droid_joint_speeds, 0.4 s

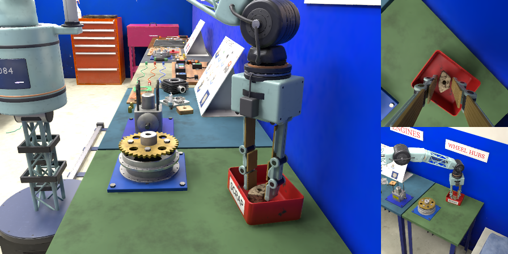R joints -46 83 30 0 64 -80, 798 808 50, 3 3 -100, 81 59 4, 45. Torso joints 274. Camera 1397 609 425, -93 6 -37, 6 100 1

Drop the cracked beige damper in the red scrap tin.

[0.00, -0.16, 0.09, 0.00, 0.07, 0.00, 0.74, 0.000]
